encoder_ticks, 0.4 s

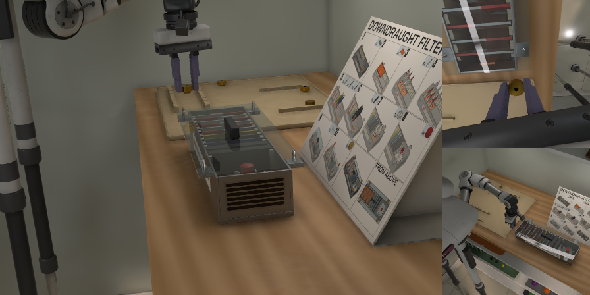R joints -38 100 80 138 77 90 -20, 510 -168 934, 1 1 -100, -99 -16 -1, 25. Torso joints 605. Base. Camera 393 -1544 1232, 12 94 -30, 99 -15 -6
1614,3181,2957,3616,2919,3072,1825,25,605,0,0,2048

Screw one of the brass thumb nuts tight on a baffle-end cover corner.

1723,3188,2989,3587,2933,3047,1686,1,604,0,0,2048
